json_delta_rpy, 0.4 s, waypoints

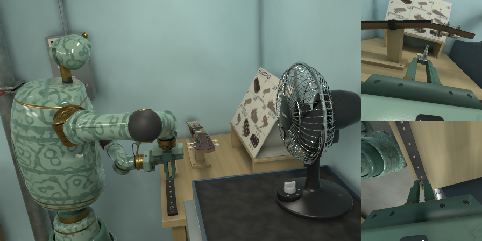R 385 -234 117, 0 0 -100, 95 -32 0, 12. L 440 -52 99, 97 -24 2, -24 -97 0, 23. Base. Camera 123 -1350 735, 26 91 -33, 95 -30 -9

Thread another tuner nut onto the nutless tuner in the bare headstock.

{"right": {"position": {"x": 3.7, "y": 7.2, "z": 101.8}, "rotation": {"roll": 0.0, "pitch": 0.3, "yaw": 31.8}, "grip": 0.00}, "left": {"position": {"x": -7.4, "y": -93.9, "z": 11.0}, "rotation": {"roll": 0.0, "pitch": 0.0, "yaw": 0.5}, "grip": 0.00}, "base": {"forward": -0.1, "left": 0.0, "turn_left": 0.0}}
